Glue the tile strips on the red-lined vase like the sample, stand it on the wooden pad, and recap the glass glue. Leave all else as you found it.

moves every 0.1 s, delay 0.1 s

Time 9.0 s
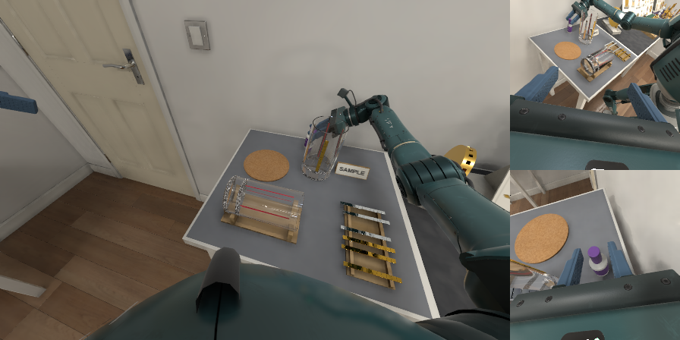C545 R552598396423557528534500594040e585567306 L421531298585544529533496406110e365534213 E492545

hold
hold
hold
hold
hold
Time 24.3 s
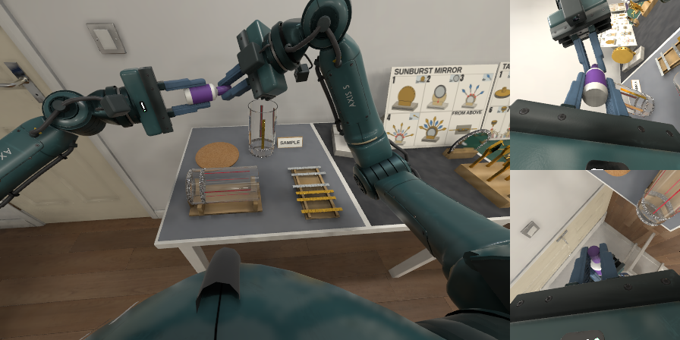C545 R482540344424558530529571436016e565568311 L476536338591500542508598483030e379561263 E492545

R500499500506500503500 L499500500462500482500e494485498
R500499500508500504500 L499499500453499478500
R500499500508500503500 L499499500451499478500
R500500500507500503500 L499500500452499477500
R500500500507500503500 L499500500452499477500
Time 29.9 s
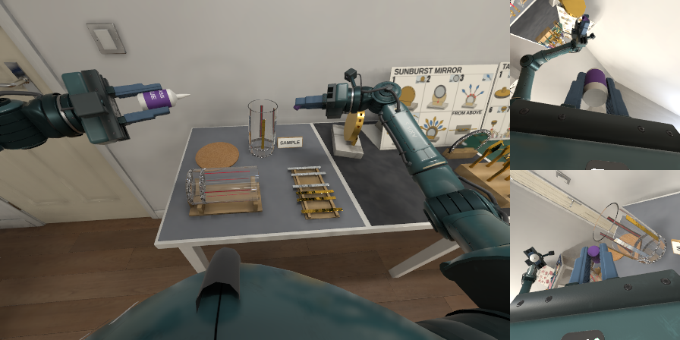C545 R531565377407524527536566566016e597576293 L458536330591500542482409538030e367537244 E492545

R504532502512494487500 L500500500547500522500
R502533501512494487500 L500500500548500522500e500506500
R501534501512494487500 L501500500545500521500
R501535500512494488500 L500502498530500516500
R501534500513494488500 L499506496513500510500
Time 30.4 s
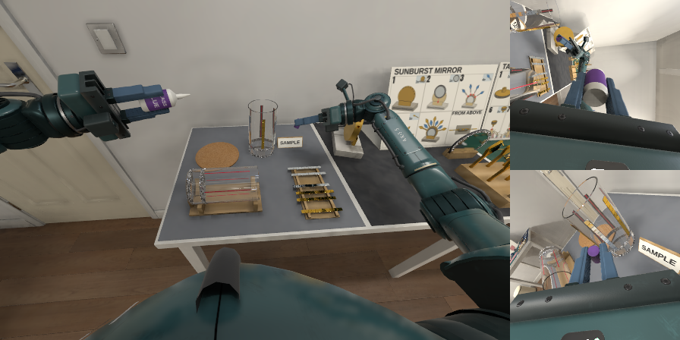C545 R532583378411540524540539583016e596578293 L458536330591500542520412457030e367541244 E492545

R501533501513494488500 L497510493507500510500
R501533501512494487500 L496514491507500513500
R501534501512494487500 L496516489508500515500
R501534500512495488500 L496516489509500516500
R501534501509496491500 L495517489509501517500
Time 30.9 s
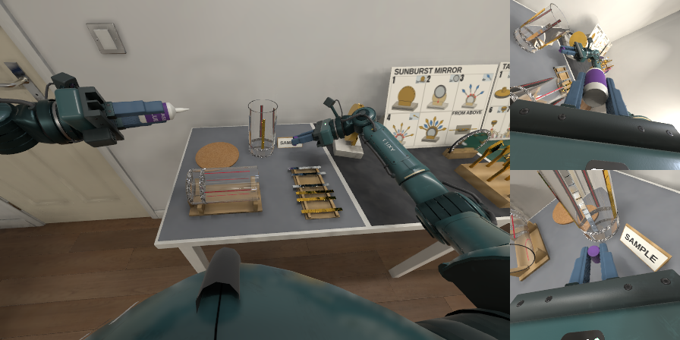C545 R533601378419553524534510593016e595581292 L456543326589514543539427444030e366538239 E492545

R501533501506497494500 L495517489509502517500
R501526501503498497500 L495517488508503517500
R500517500 L495517488508503517500
R500507500 L495516488508503517500
L495517488508504517500
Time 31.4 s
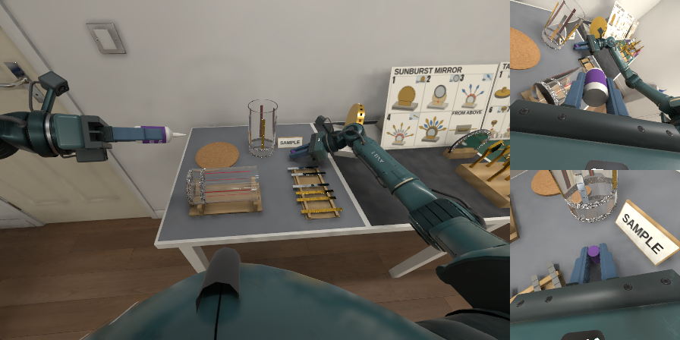C545 R533614378422557525531500595016e593583291 L453552320583534544556453432030e365537234 E492545

L495517489507505517500
R500501500 L495517489507506517500
L495516488507507517500
L495516488507507516500
L495516488506507516500
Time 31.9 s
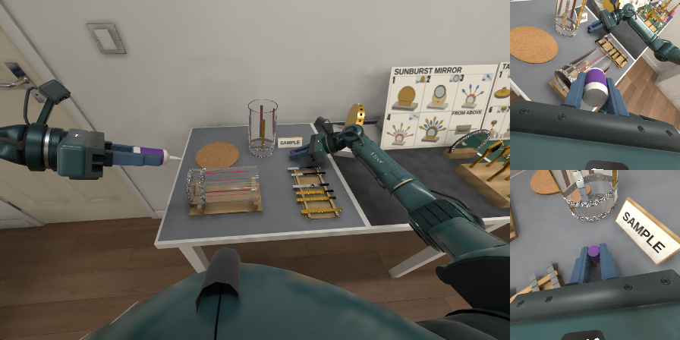C545 R533614378422557525531500595016e593583291 L451561314574553542559482421030e365536231 E492545

L495515489505506515500
L496511492504505511500
R500501500500500499518 L497507495502504507500
L499504497501502504500
hold
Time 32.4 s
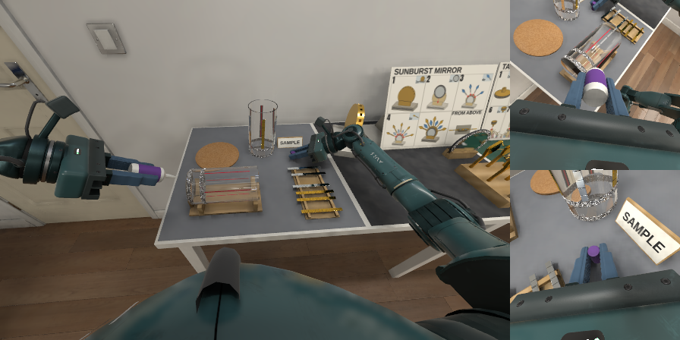C545 R533615378423558525531500595023e593583291 L448567309565564540553499415030e365536230 E492545

hold
hold
R500500500
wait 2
R504492498 L508501504500500500505
R509483497500500500496e507498497 L518503509
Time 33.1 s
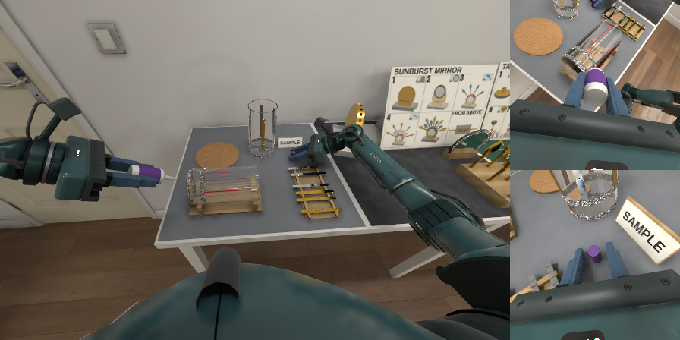C545 R534613378423558525531500595034e594583291 L450567310565564541553500415030e365536231 E492545

R515472494500498498500 L531505515e507490538
R518466489499494496496 L542506520
R518468487499490492500 L548506523
R515478486499487489500 L550507524
R514484485498485488500 L550508524
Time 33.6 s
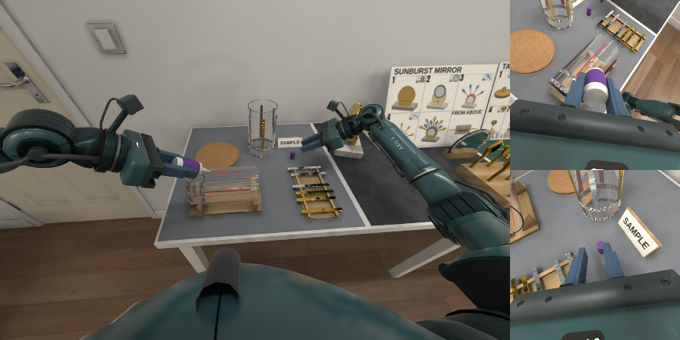C545 R542599372427566515518498598026e600575292 L472570320565564540553500415031e373531258 E492545

R515491484498485488500 L546509520
R518505482499486489500 L534511513501500500500e524499534
R520517481499488490500 L521512506
R517521484499492493500 L509507503
R512518490499495496500 L503503501
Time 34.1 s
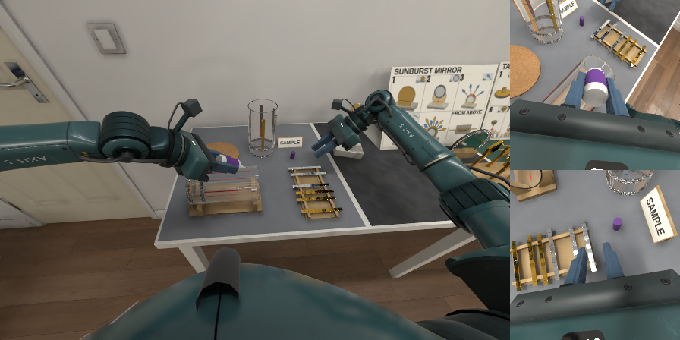C545 R551602363439579498495499600026e603570292 L487576326565564540553500415031e383531274 E492545

R506511495 L500500500
hold
hold
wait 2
R499504499500500499496 L500503500
R498509498 L500506500
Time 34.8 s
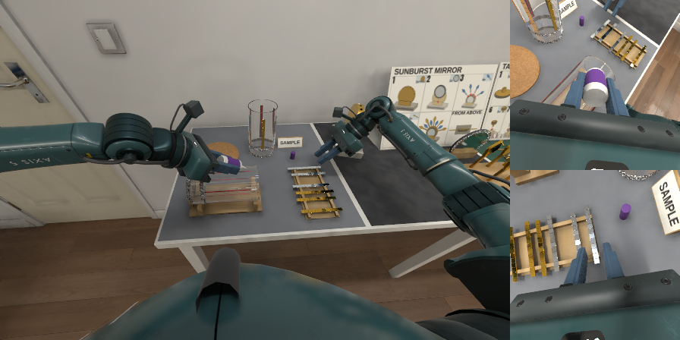C545 R553605362440580496493500600026e603571292 L487576326565564540553500415031e383532274 E492545

R498514498500499500496 L500507500
R498516498 L498506499
R499514498 L492504499
R499510499500500500496 L486503498
R500505500 L480503498
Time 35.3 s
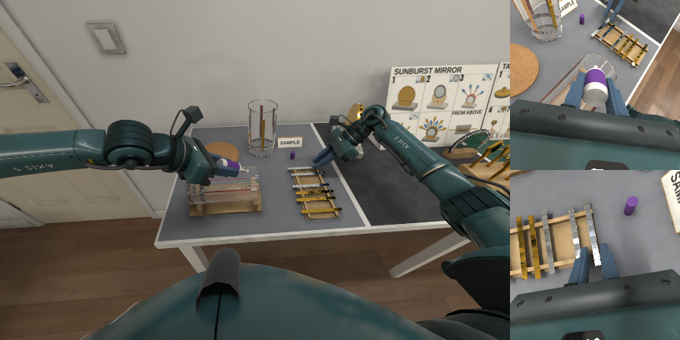C545 R552612361440580496492500600014e602574291 L485578326566563541552500415031e381533271 E492545

R500502500500500500496 L477502498
L475502499
R500500501500500500497 L475502499e488497481
L475502498
R500500500 L475502498
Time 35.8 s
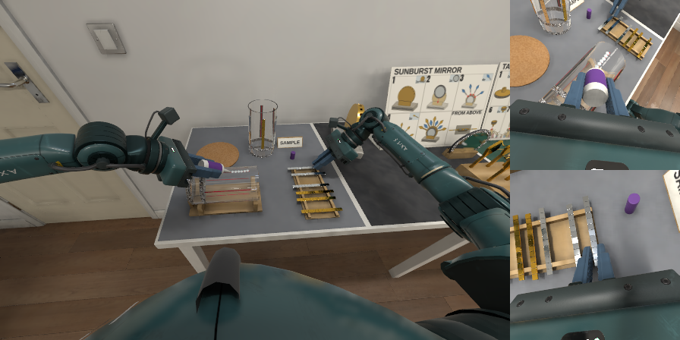C545 R552612361440580496492500600009e602574291 L474578325566563541553500415031e374533261 E492545

L475502498
L476502498
L478502498
L481501498
L489498499
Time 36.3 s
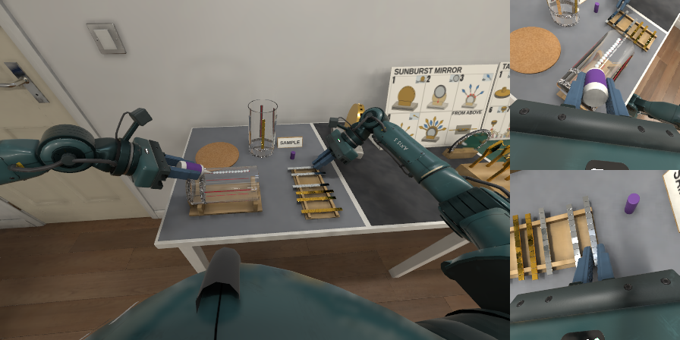C545 R552612361440580496492500600009e602574291 L462578324566563541553500415031e369535251 E492545

L496495500499500501500
L500494501
hold
hold
hold
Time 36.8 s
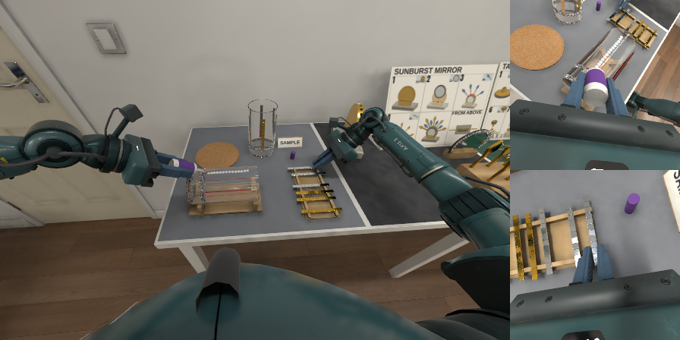C545 R552612361440580496492500600009e602574291 L460576324565564540553500415031e369535251 E492545

R500492500 L496495499
R498483499 L492490497
R490472494 L487486488
R480465490 L483484478
R472462486 L482484471
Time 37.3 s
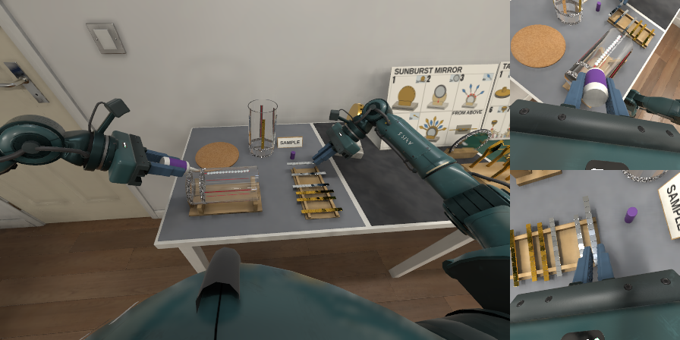C545 R548602359440580496493499600009e604571291 L455571319565564541553500415031e367535243 E492545

R468462483 L483487471
R466464482 L487491477
R464467481 L491494485
R460472480500499500500 L496497493
R457478478
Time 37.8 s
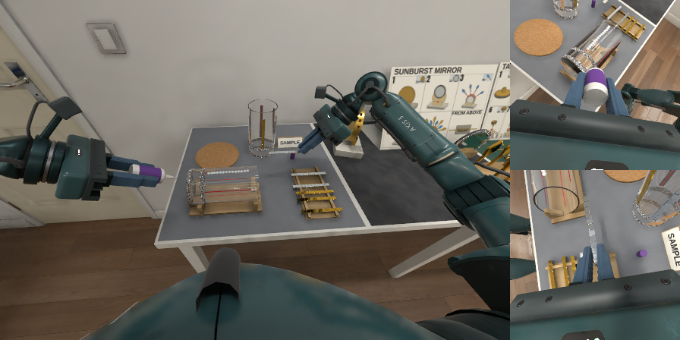C545 R529583349440580496492499600009e601568295 L448567309565564541553500415031e364536229 E492545

R455486476e483506510
R454492476
R453497475
R454499476
R455502477
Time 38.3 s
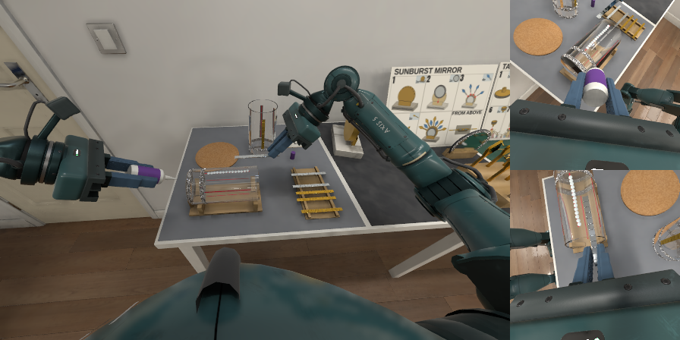C545 R504579336441580496492499600009e591571301 L449567309565565540553500415031e365536229 E492545

R458505482
R468507490
R479507496
R490505499
hold
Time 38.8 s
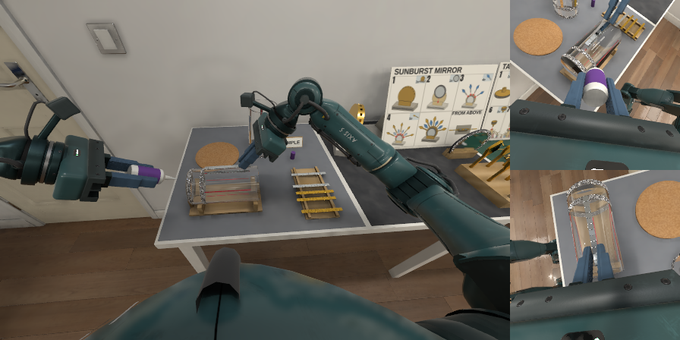C545 R489582331440580496492499600009e582573304 L449567309565565540553500415031e365536229 E492545

hold
hold
R500506500
R500511500
R501511500
R501508500
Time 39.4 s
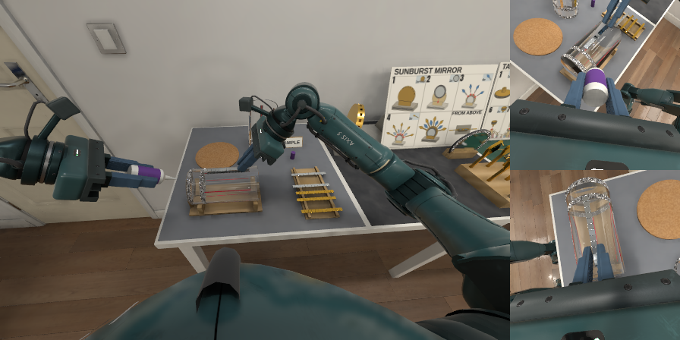C545 R489585331440580496492499600009e582575303 L449567309565565540553500415031e365536229 E492545

R500505499
hold
hold
R500502500500499500511
hold
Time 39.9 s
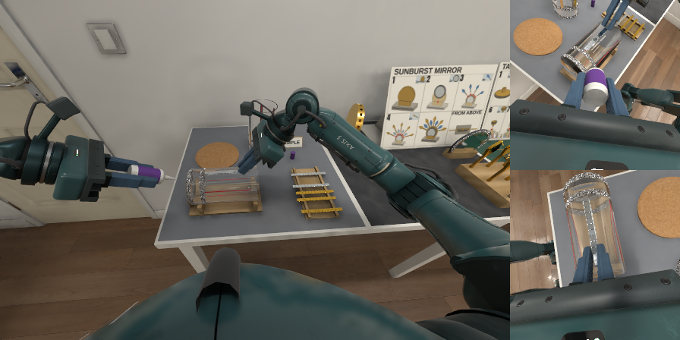C545 R490586331440580496492499600014e583575303 L449567309565564540553500415031e365536229 E492545

hold
hold
R501499498
R504492498
R514489495499501503500
R528494490496501508500
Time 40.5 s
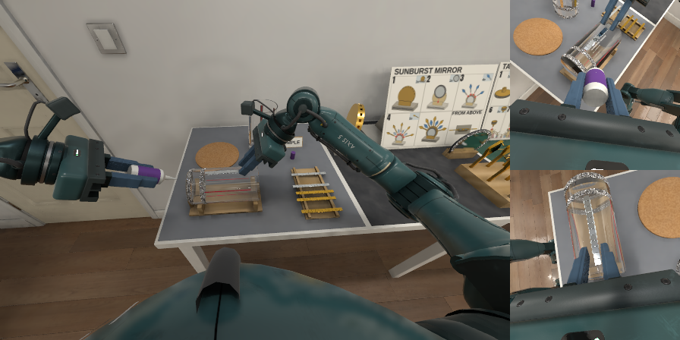C545 R491584331440580496491499600020e585575302 L449567309565564540553500415031e365536229 E492545

R538505484494501512500
R540514481493501514500
R528526482493501514500e534520454
R512538486493501512500
R494537491495501509500
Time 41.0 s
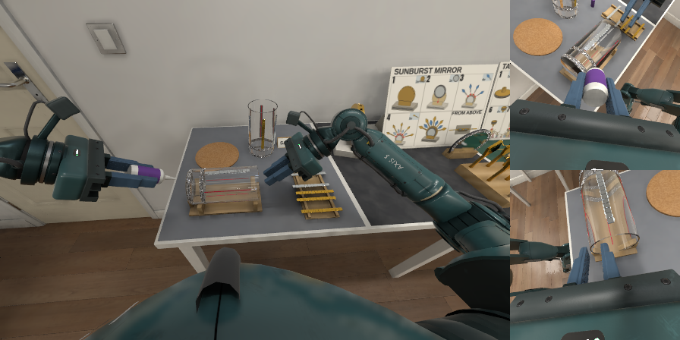C545 R508591322423563490493508599020e604583281 L449567309565564540553500415031e364536229 E492545

R480526494497501505500
R475513496499500502500
R478505498
R485501499
hold
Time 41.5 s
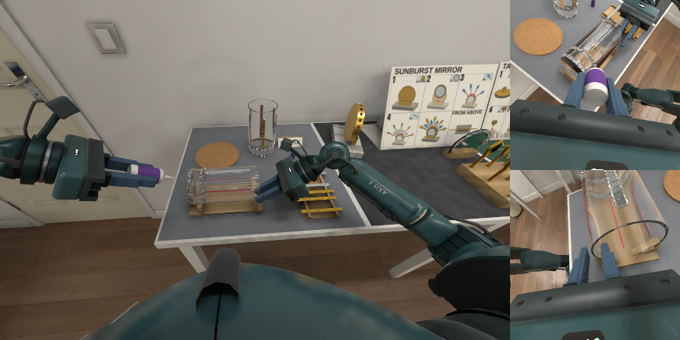C545 R498601320419557488493512599020e598589280 L449567309565565540553500415031e365536229 E492545

hold
hold
R500500500500500500496
hold
R500500500500500500496
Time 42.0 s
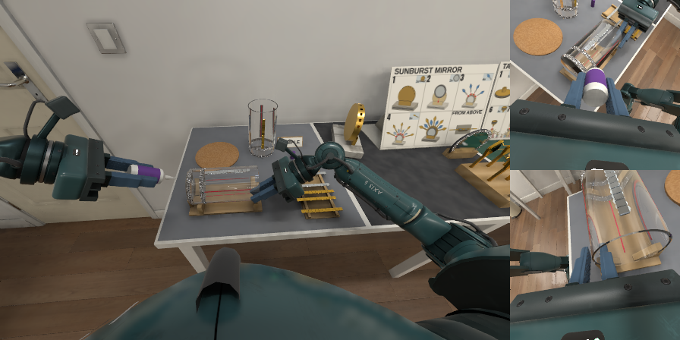C545 R497601320419557488493511599016e598589281 L449567309565564540553500415031e365536229 E492545

hold
R500500500500500500497
hold
R500500501500500500497
hold
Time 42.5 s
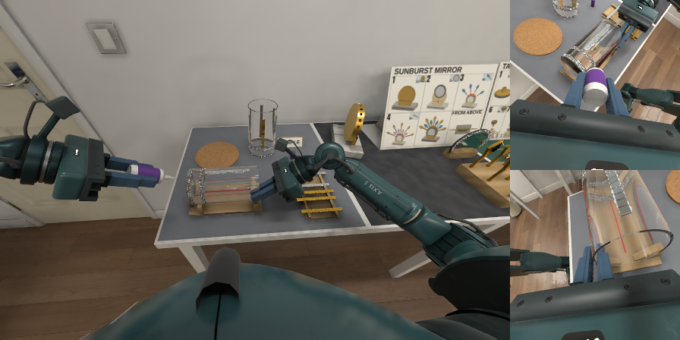C545 R497601319419557487493512599006e598589281 L449567309565565540553500415031e364536229 E492545

hold
hold
R500499502499501500500
R500498502496501500500
R500496501492501499500
R500494501487501499500
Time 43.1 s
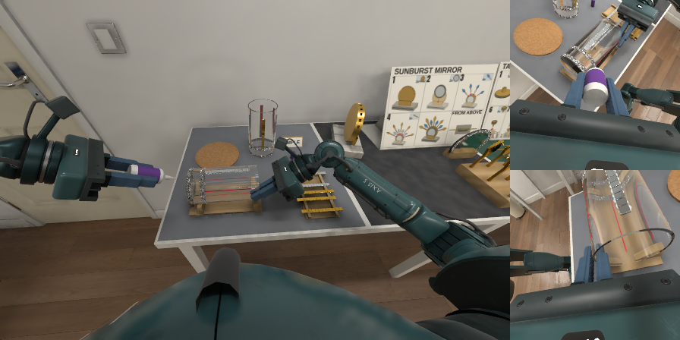C545 R497600319419557484493518598006e597589282 L449567309565564540553500415031e364536229 E492545

R499492501484501499500
R499492502482501499500
R500492502481501499500
R500492502481501499500
R500492503481501499500
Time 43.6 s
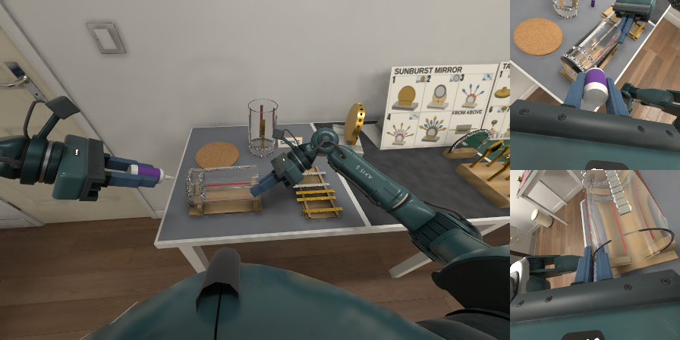C545 R497596320421550466494549587006e592588287 L449567309565565540553500415031e365536229 E492545

R499492503482501499500
R499493504482501499505
R500493504482501499500
R500493505482501499500
R500494505482501499500
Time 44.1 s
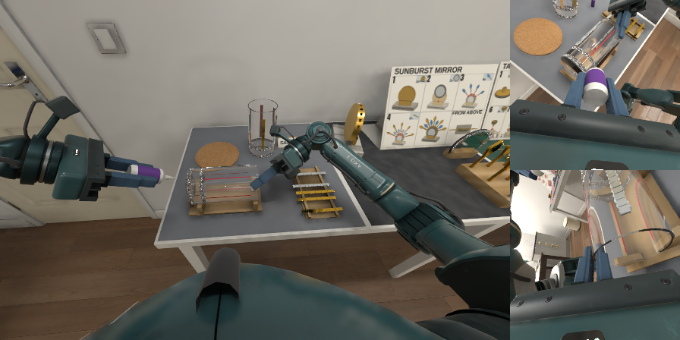C545 R497592322422538451496576565006e587587292 L449567309565565540553500415031e365536229 E492545

R499494505482501499500
R499496505483501499500
R499497505485500499500
R500498504490500499500
R500499502494500499515
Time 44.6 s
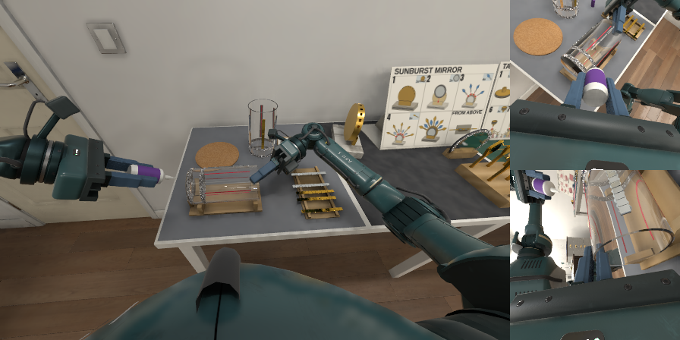C545 R497590324422524442497591541006e582586295 L449567309565564540553500415031e365536229 E492545

R500500500497501500514
R500500500
hold
hold
hold
R508500500
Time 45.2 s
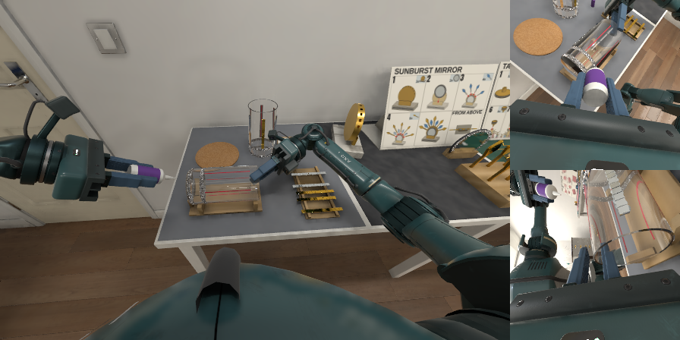C545 R497590324422522442498592539020e582587295 L449567309565565540553500415031e365536229 E492545

R518500501501500500506
R528500502505500500500
R534499503510499500500
R530499503514499501500
R523499503517500501500
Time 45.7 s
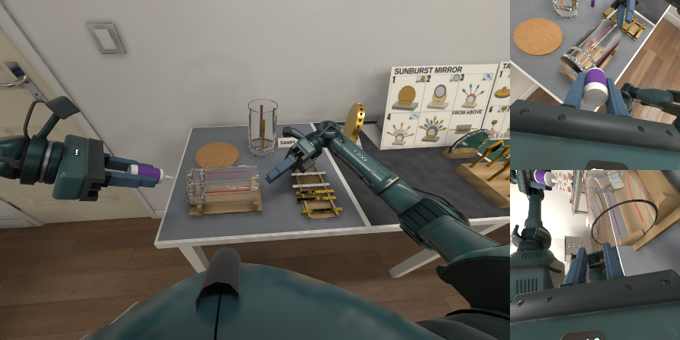C545 R510590326422529445497586550026e591584292 L449567309565564540553500415031e364536229 E492545

R519499503518500501500
R517498503519500501500 L501500500
R516498504519500501500 L506501503
R516498504518500501500 L513502506
R517499504518499501500e512498490 L523504511e504492527
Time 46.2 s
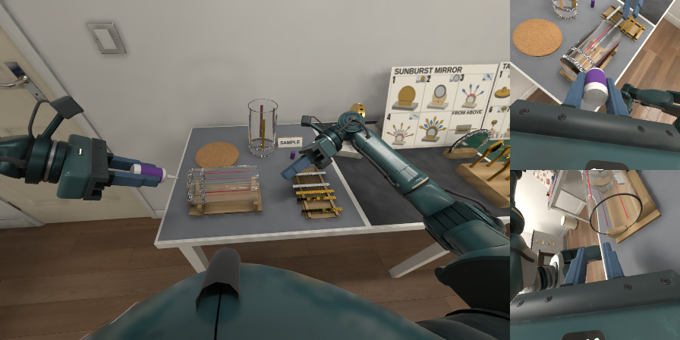C545 R520589328421545458495564577026e600581287 L451567310565565540553500415031e365535233 E492545

R517500504519500501500 L531505515
R518501505519500502500 L538505518
R520502505518500501500 L541506519
R523505505518500501500 L543506521
R526508505519500501500 L543506520e525492549
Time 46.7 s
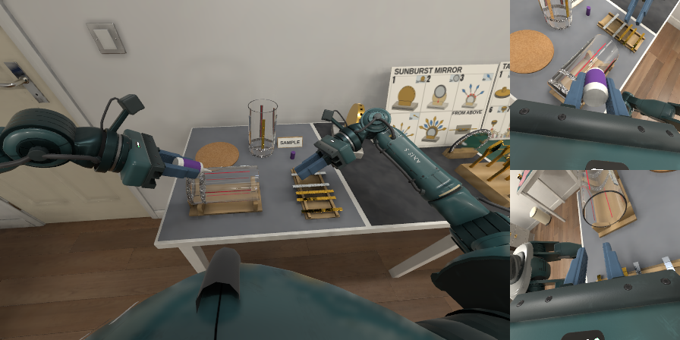C545 R530590330420554475494534594026e608579280 L471570319565565540552500415031e372531257 E492545

R532514507518500501500 L540508518e526492543
R537519508517500501500 L535509515e523497535
R538524507515499501500 L525510509
R536526507512500501500 L515510504
R529522505509500501500
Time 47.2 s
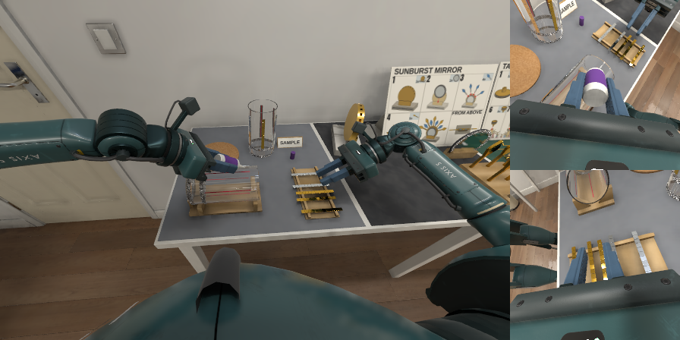C545 R549601334419557492493505600026e616578267 L487575326565564540553500415031e383530274 E492545

R520515504506500500500 L501502500
R510507502 L500500500
hold
hold
hold
R500504499500500500496 L499503500
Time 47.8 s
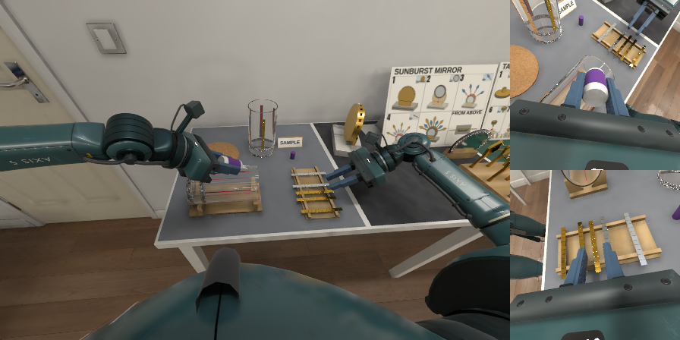C545 R555604335419558495493500600026e617578265 L488576326565564540553500415031e383531274 E492545

R500509498500499500500 L499505500
R500513498500499500496 L499507500
R500514499500500500496 L498506499
R500513499 L493504499
R500510499500500500496 L486503498
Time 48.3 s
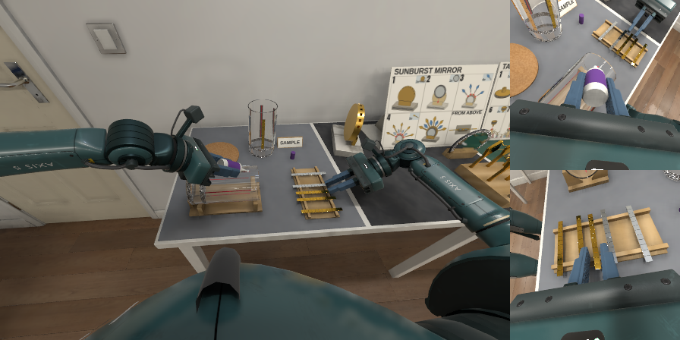C545 R555611334419558494493500600018e616580264 L486578326566563540552500415031e382532273 E492545

R500505500 L480503498
R500502501500500500496 L477503498
L475503498
R499500500500500500497 L475503498e487498480
L475503498e488498480
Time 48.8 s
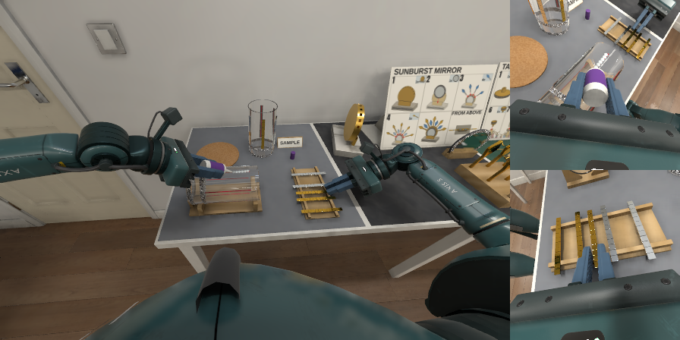C545 R555612334418558494493500600009e616580264 L475578325566563541553500415031e375533263 E492545

L476502498
L475502498
L476502498
L478502498
L482501499
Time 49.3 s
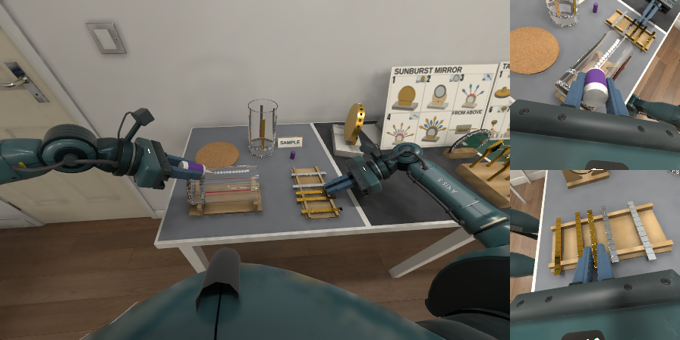C545 R554612334418558494493499600009e616580264 L463578324566563541553500415031e370534253 E492545

L489498500
L496495500
L499495500
hold
L500499500
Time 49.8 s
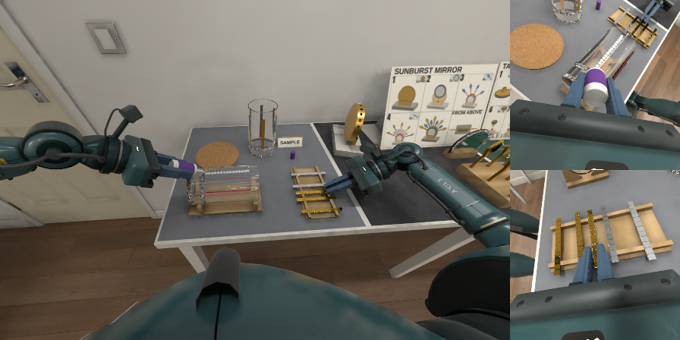C545 R554612334418558494493499600009e616580264 L460577324565564540553500415031e369534251 E492545

hold
R500499500 L500499500
R500493500 L497495500
R499484500 L493490498
R491474499 L487485488
R481467498 L483484478
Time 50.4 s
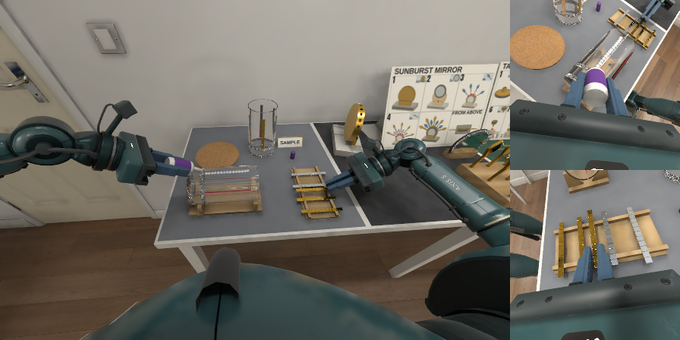C545 R553605334418558494493499600009e617578264 L457573322565564541553500415031e368534246 E492545

R472463498501500500500 L482486472
R467462498502500500500 L483487472
R464464498 L487491477
R462465498501500500500 L491494485
R459471498501500501500 L496497493
